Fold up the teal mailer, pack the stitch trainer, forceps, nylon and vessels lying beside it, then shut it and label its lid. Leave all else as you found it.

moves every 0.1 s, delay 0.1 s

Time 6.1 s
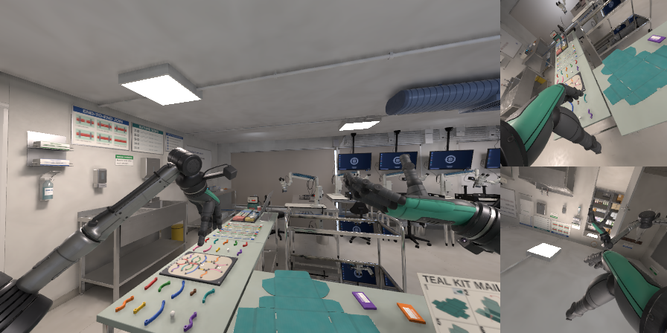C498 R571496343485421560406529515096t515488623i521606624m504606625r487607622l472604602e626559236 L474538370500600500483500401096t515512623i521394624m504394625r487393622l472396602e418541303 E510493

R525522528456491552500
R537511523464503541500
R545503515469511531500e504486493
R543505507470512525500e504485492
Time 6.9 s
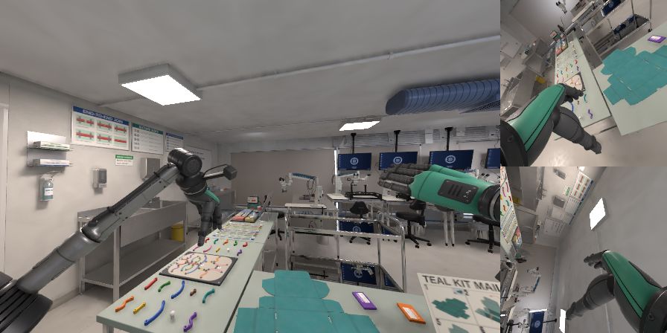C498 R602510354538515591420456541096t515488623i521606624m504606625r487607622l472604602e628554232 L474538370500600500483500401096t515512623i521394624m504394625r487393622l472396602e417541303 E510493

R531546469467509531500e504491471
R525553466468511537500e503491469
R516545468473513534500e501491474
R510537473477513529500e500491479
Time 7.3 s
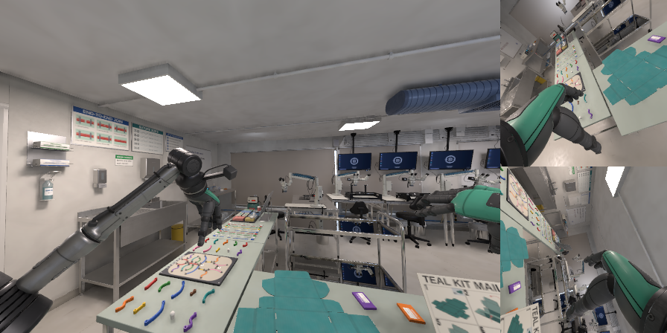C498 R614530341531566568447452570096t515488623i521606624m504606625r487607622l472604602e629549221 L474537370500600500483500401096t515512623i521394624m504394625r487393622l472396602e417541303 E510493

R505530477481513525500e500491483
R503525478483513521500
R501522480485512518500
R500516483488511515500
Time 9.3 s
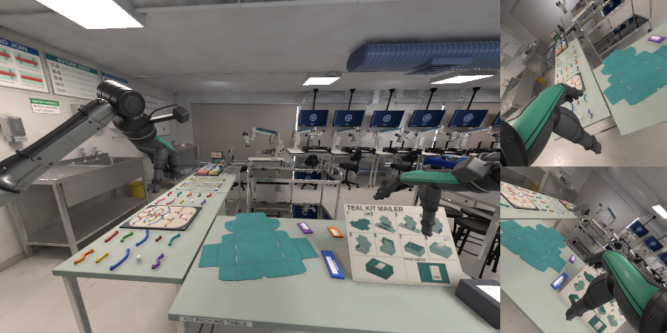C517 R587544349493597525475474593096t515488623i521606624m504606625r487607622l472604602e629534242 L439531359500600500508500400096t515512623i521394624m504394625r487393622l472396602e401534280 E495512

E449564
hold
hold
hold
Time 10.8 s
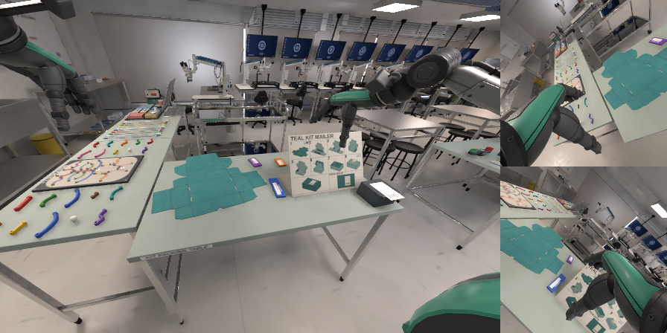C533 R558538367488597523455474585096t515488623i521606624m504606625r487607622l472604602e623528272 L411525343500600500530500405096t515512623i521394624m504394625r487393622l472396602e393529257 E482528

B538501490
B540501489
B542501489
B543501490
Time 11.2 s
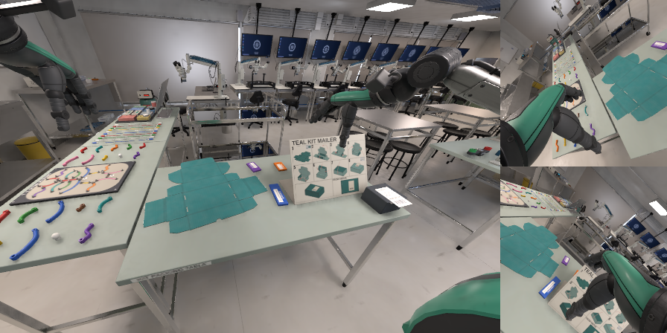C533 R558538367488597523455474585096t515488623i521606624m504606625r487607622l472604602e624528271 L411525343500600500530499405096t515512623i521394624m504394625r487393622l472396602e393529256 E482528

B542501489
B540501489
B537501490
B533501492
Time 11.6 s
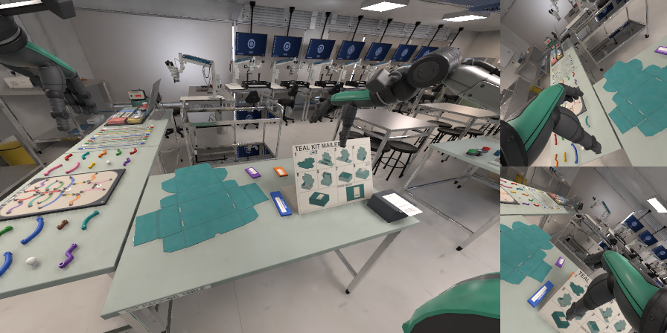C533 R558538367488597523455474585096t515488623i521606624m504606625r487607622l472604602e624528271 L411525343500600499530499405096t515512623i521394624m504394625r487393622l472396602e393529256 E482528

B529501493
B524501494
B518501495
B511500497
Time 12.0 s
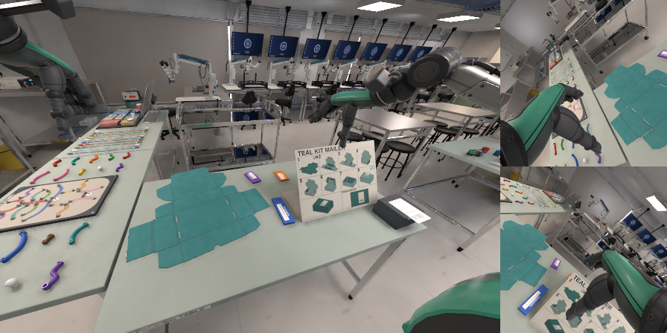C533 R558538367488597523455474585096t515488623i521606624m504606625r487607622l472604602e623528271 L411525343500600499530499405096t515512623i521394624m504394625r487393622l472396602e393529257 E482528

B505500499
hold
hold
hold
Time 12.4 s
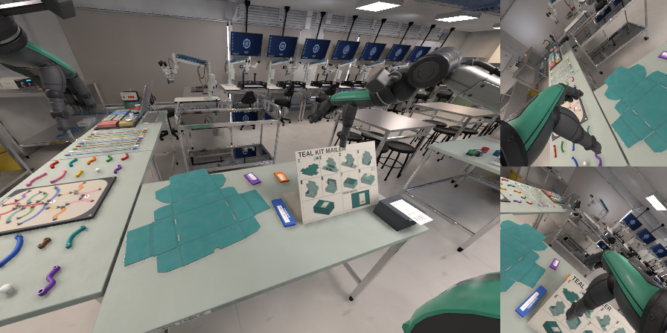C533 R558538367488597523455474585096t515488623i521606624m504606625r487607622l472604602e623528273 L411525343500600499530499405096t515512623i521394624m504394625r487393622l472396602e392529259 E482528

hold
hold
hold
hold
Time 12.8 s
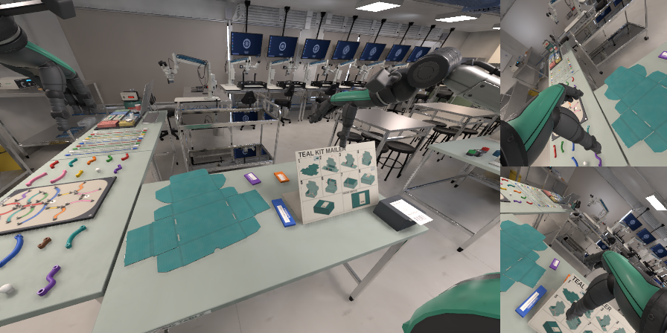C533 R558538367488597523455474585096t515488623i521606624m504606625r487607622l472604602e623528272 L411525343500600499530499405096t515512623i521394624m504394625r487393622l472396602e393529258 E482528

R500500499 L500500499
R500505500e500503500 L500506500e504514507
R499514501e500506499 L500515502e508531515
R499520502e500508497 L500522502499500500500e509540519
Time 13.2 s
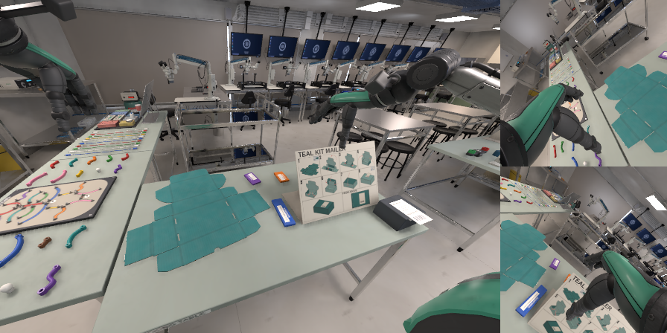C533 R558539367488597523455474585096t515488623i521606624m504606625r487607622l472604602e623528272 L411526343500600500531500405096t515512623i521394624m504394625r487393622l472396602e393530260 E482528

R500521501e499512497 L500520501e510540520
R500511499e500510498 L500511499e511531518
L501501498e510517512
R501497497
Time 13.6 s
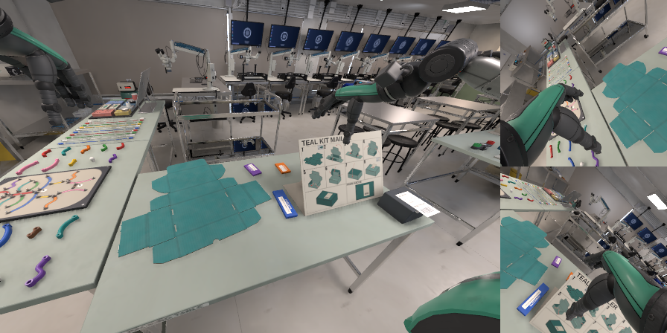C535 R559537363488597523455474585096t515488623i521606624m504606625r487607622l472604602e624523267 L412524340500600499530499405096t515512623i521394624m504394625r487393622l472396602e398537263 E482528

hold
L500501499500500500500
hold
hold
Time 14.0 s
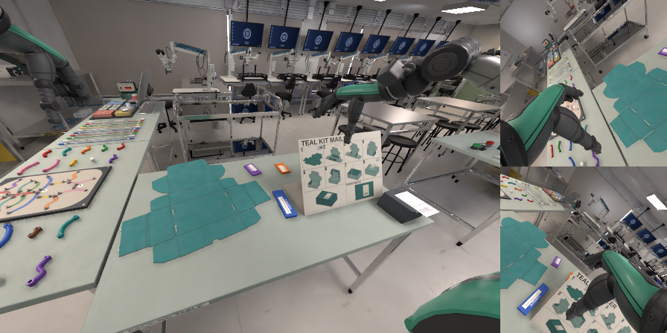C535 R559537363488597523455474585096t515488623i521606624m504606625r487607622l472604602e624523267 L412524340500600499531499405096t515512623i521394624m504394625r487393622l472396602e399538265 E482528

R499503501
R497507501498499499500
R494513502497497499500
R490520503495496498500
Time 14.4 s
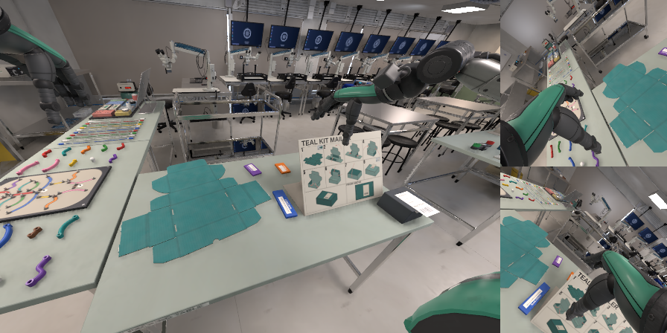C535 R558539364488597521454476585096t515488623i521606624m504606625r487607622l472604602e624524268 L412524340500600499530499405096t515512623i521394624m504394625r487393622l472396602e399538265 E482528

R486526503494495497500
R481530503493494496500e490534527
R476532502493492496500e484535530
R470532500493491495500e479537532
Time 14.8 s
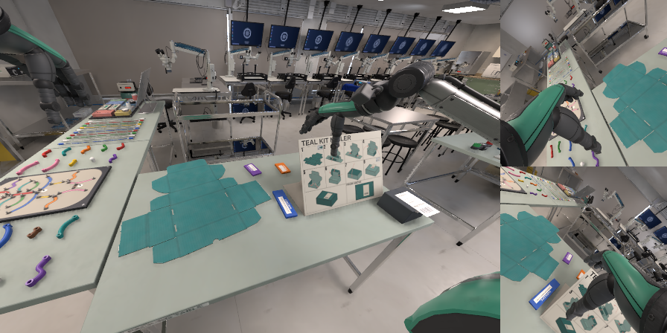C535 R552550364491599512446485583096t515488623i521606624m504606625r487607622l472604602e621535277 L412524340500600499530499405096t515512623i521394624m504394625r487393622l472396602e399538265 E482528

R466534497492490494500e473538533
R463532495492490494500e468537532
R460530493492489494500e464536530
R459526491493489493500e461533527
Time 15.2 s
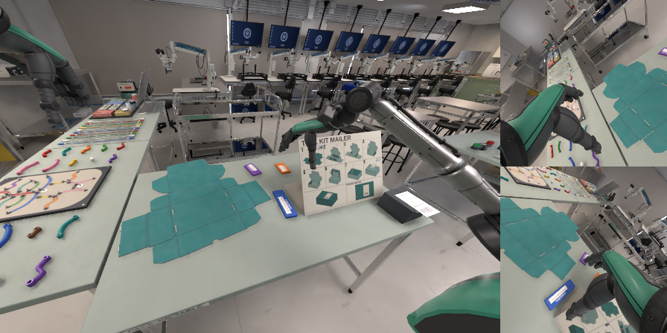C535 R538563363498600500434499575096t515488623i521606624m504606625r487607622l472604602e611551290 L412524340500600499530499405096t515512623i521394624m504394625r487393622l472396602e399538265 E482528

R459521489495489493500e460528524
R461516487496490494500e461523519
R465512487496491495500e464520516
R471508488497492495500e469514512
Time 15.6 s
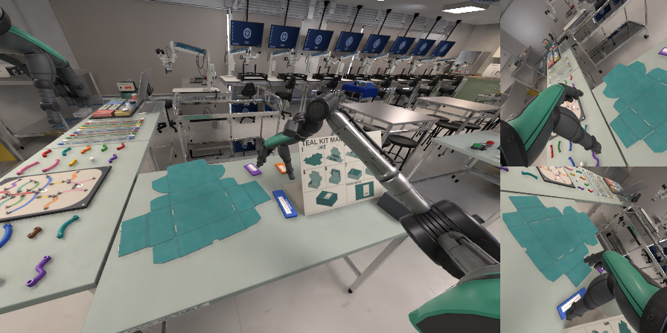C535 R521572358508599492424511564096t515488623i521606624m504606625r487607622l472604602e595563300 L412524340500600499531499405096t515512623i521394624m504394625r487393622l472396602e399538265 E482528

R477507489497494496500e475511509
R484503492498496498500e482507505
R491502496499498499500
hold
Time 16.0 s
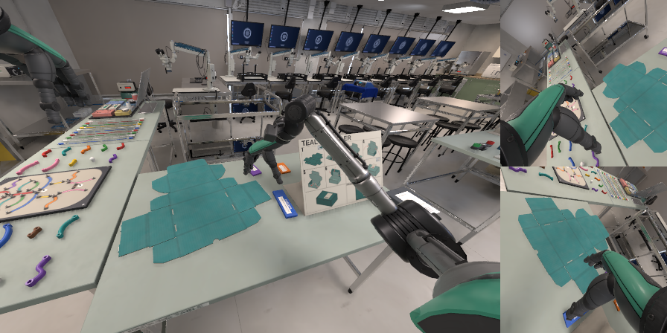C535 R513574354514598490420517557096t515488623i521606624m504606625r487607622l472604602e584568304 L412524340500600499530499405096t515512623i521394624m504394625r487393622l472396602e399538265 E482528

hold
E501501
E510512
E530537
E553565
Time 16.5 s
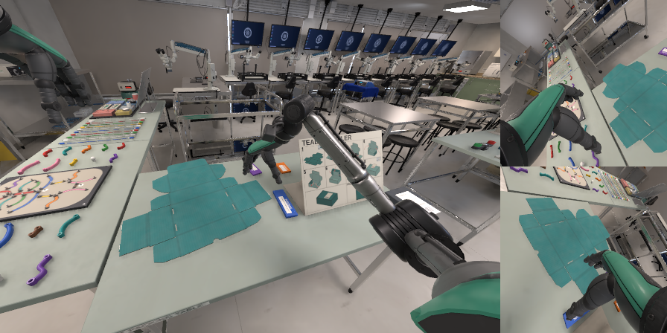C535 R513574354514598490420517558096t515488623i521606624m504606625r487607622l472604602e584568304 L413524341500600499530499405096t515512623i521394624m504394625r487393622l472396602e400538266 E482528

E567582
E563577
E542552
hold
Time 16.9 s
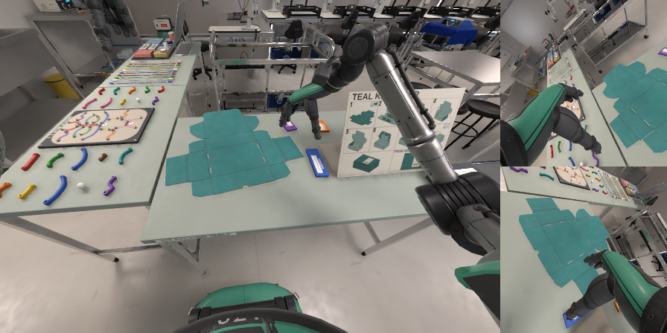C552 R541569352511598487435517574096t515488623i521606624m504606625r487607622l472604602e598563287 L441519362500600499507499400096t515512623i521394624m504394625r487393622l472396602e410534292 E496545

R500499499
hold
hold
hold
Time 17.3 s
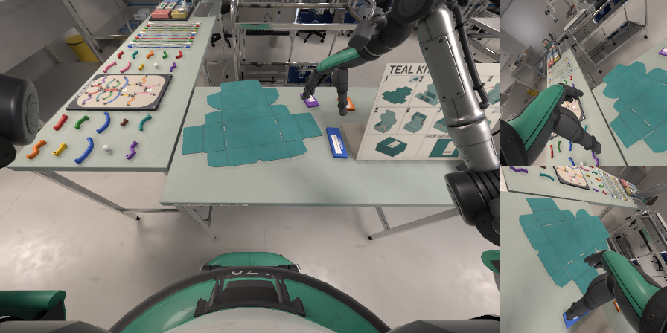C557 R550568350510598486441517579096t515488623i521606624m504606625r487607622l472604602e602562282 L450518368500600499500499400096t515512623i521394624m504394625r487393622l472396602e415532300 E500550

R500500500
Lt501500500i500499500
Lt520488503i501493497m500496500r500499500
Lt550458495i502483492m500486497r499491497l499498499
Lt559428477i504468479m500466488r498484494l495492495
Lt535411458i505470478m500466485r496470483l491486489
Lt495420455m500471482l490485486
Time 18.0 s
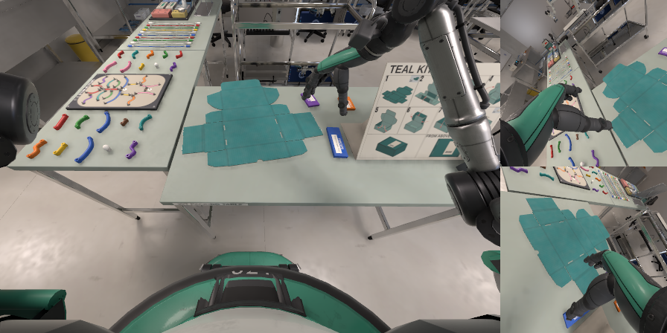C557 R550568350510598486441517579096t515488623i521606624m504606625r487607622l472604602e602562282 L450518368500600499500499400083t563477620i523379617m504378622r487385619l471393601e415532300 E500550

Lr497484488l493490490
Lt480478487i501495494m501491492r499493494
Lt490494498m501496496r499495495l498497496
Rt501500500i500501500 Lt496498499i500496495l499498497
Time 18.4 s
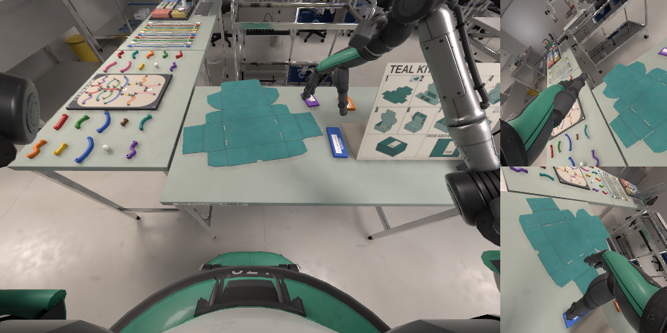C557 R550568350510598486441517579096t515488623i521606624m504606625r487607622l472604602e602562282 L450518368500600499500499400028t560398575i526362603m504349604r483360603l461380589e415532300 E500550

Rt520512503i501507497m500504500r500501500 Lt498499500r500500499l499498497
Rt550542495i502517492m500514497r499509497l499502499 Lr500500499
Rt559572477i504532479m500528491r498516493l495508495 Lr500498497
Rt535589458i505530478m500538482r496530483l491514489 Li501496495
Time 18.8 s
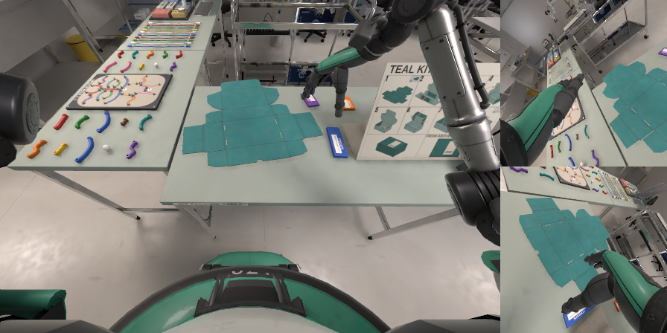C557 R550568350510598486441517579096t536500625i522611622m504611625r487609621l472605602e602562282 L450518368500600499500499400027t556396575i526361602m505347602r483358601l460380589e415532300 E500550

Rt495580455l490515486
Ri502509491m501516488r497520484l493510490
Rt481523486i501505494m501507492r498509490l497505494
Rt490506498l498503496
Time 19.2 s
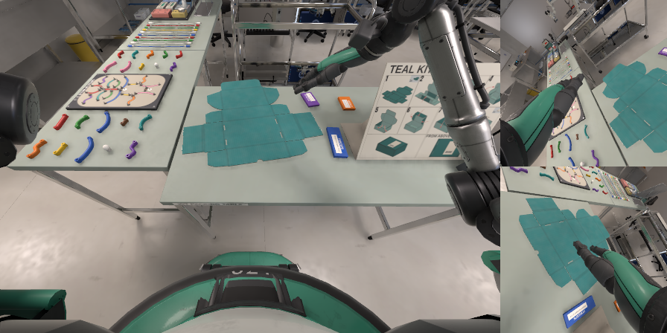C557 R550568350510598486441517579031t566597577i526638604m504649607r483639604l462619590e602562282 L450518368500600499500499400028t556396575i527360601m505347602r483355598l460380589e415532300 E500550

R500502500t495502500i500504496r500502497 L500503499i500497496
R502509503t497501500 L500518495499502500500e487509493
R505518506 L501535492498504500500e475514485
R507525509i500501499 L501549489497504500500i500497496e472521481
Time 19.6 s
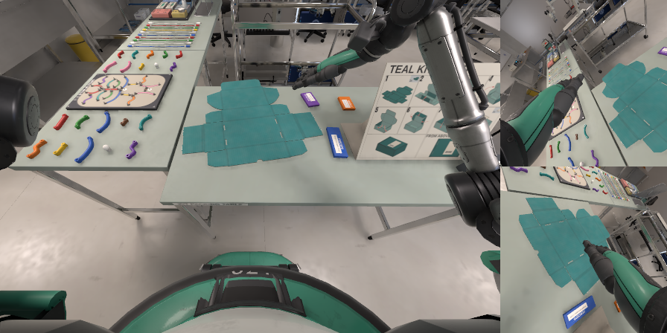C557 R550569350510599486441517579028t555604575i526641601m505653602r483644597l461620589e602562281 L450521367500600499499499400028t555396575i526360601m505347602r483355598l460380589e413534299 E500550

R508529511i500500499 L501553488497504500500e477527480
R508532511 L501556487497505500500
R508532512i500502497 L502554487497505500500
R508532512 L502555487497505501500
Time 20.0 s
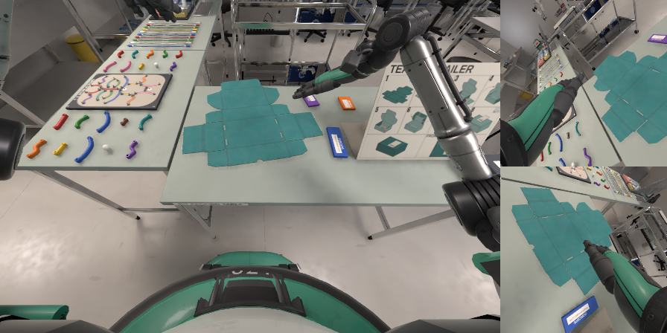C557 R553581355510598486441518579027t555604574i526640601m505653602r483644597l461620589e603565278 L451542362499600495492495400028t555396575i526360601m505347602r483355598l460380588e403544291 E500550

R508532511501500499500 L501555487497505501500
R508532511l500503497 L501555487497505500500
R508532511 L501555487497505500500
R508531511 L502555487497505500500
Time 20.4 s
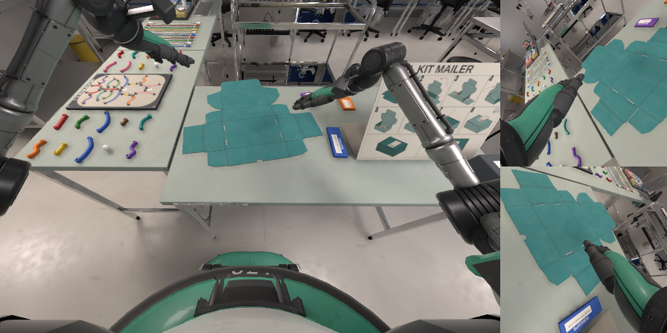C557 R557595360511598486441518579028t555604574i526640601m505653602r483644597l460621588e602569276 L452565357498600491485491402028t555396575i526360601m505347602r483355598l460380588e398555282 E500550

R508531510l499502497 L502555487497505500500
R506529508 L502555487497505500500
R505527506 L501555487497505501500
R503525503l500499501 L501554487497505501500
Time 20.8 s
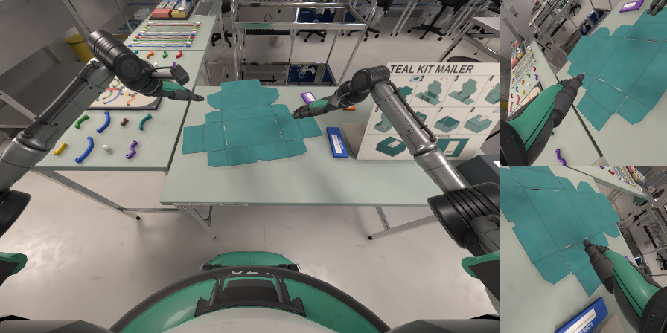C557 R560607364511598486441518579028t555604574i526641601m505653602r483644597l460624584e600571276 L452588351497599487478487403028t555396575i526360601m505347602r483355598l460380588e394562273 E500550

R501523501 L501552489497504501500
R500518500 L501547492498503500500
R500514500 L501541495
R500511500 L500532497
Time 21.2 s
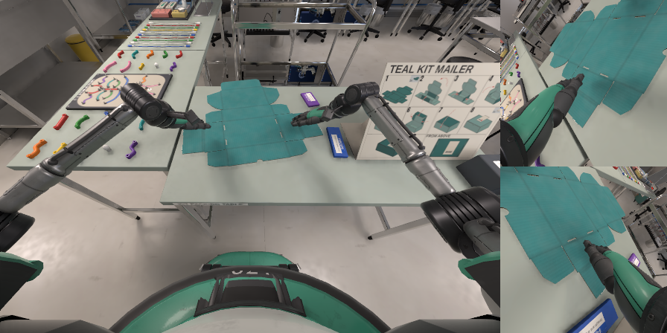C557 R560617365511598486441518579028t555604574i526641601m505653602r483644597l460623585e598574275 L453609347495598483472483405028t555396575i526360601m505347602r483355598l460380588e394567267 E500550

R500509500 L500524499
R500508500 L500518500
R500507500 L500514500
Rm500500501 L500508500
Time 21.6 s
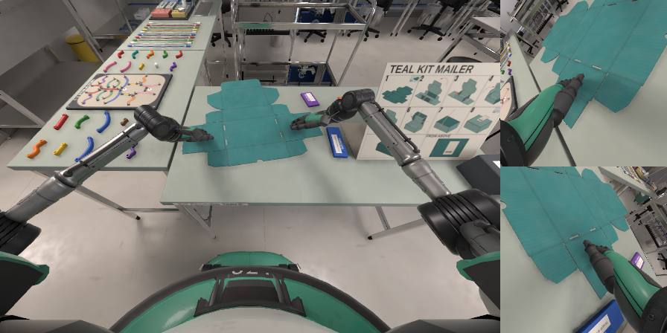C557 R560621365511598486441517579028t555604574i526641601m505653602r483644597l460623585e598575274 L453620346495598483472483406028t555396575i526360601m505347602r483355598l460380588e395570265 E500550

R500503499
R500502500m500499501 Lm500501501
Rm500499501
Lm500502502
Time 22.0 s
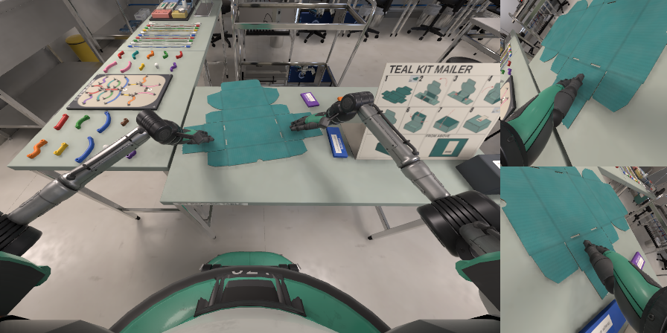C557 R560622365510599487441516579028t555604574i526641601m504654601r483644597l460623585e598575274 L453622347495599485472484405029t555396575i526360601m504345600r483355598l460380588e395571265 E500550

R500503500 L500502500
Rm500498502 L500503500m500502503
R500504500
L500503500i501497495m500503504
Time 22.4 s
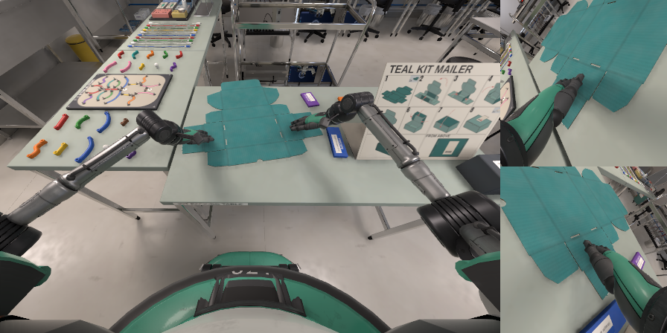C557 R560622365510599488441516579029t555604574i526641601m504655601r483644597l460623585e598575274 L453622347495599485472485405029t555396575i526360601m504345600r483355598l460380588e395571265 E500550

R500504500 L500504500i501496495
R500504500m500497503 Li501497495m500503503
Ri501503496m500497504 Li500500499
R501505500 Lm500504504
